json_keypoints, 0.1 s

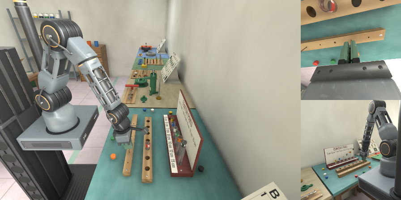R 413 -117 863, 17 0 -98, -2 -100 0, 5. Base. Camera 496 -596 1388, 3 87 -50, 100 -2 2
{"arm": {"points": [392.3, -116.9, 981.5, 413.3, -104.8, 863.3, 412.9, -129.7, 863.3]}, "base": [0.0, 0.0, 0.000]}

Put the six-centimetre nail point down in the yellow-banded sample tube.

{"arm": {"points": [396.2, -112.6, 1002.8, 417.0, -102.8, 884.6, 416.7, -123.1, 884.6]}}
